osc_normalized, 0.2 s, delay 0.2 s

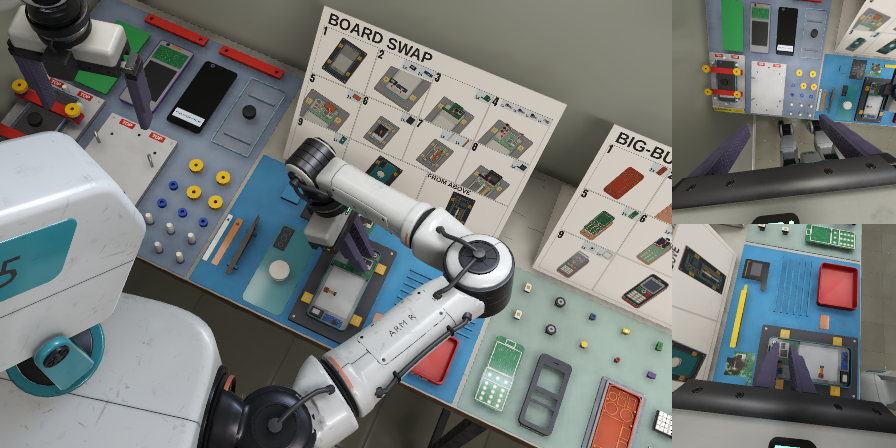R 414 -305 880, -11 -41 -91, -97 24 1, 18. L 427 106 1168, 0 0 -100, 0 -100 0, 128. Base. Camera -85 -278 2031, 43 2 -90, 20 -98 7

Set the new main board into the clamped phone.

[0.000, 0.000, 0.000, -0.001, -0.005, -0.001, 0.49, 0.000, 0.000, 0.000, 0.000, 0.000, 0.000, -1.00, 0.000, 0.000, 0.000]
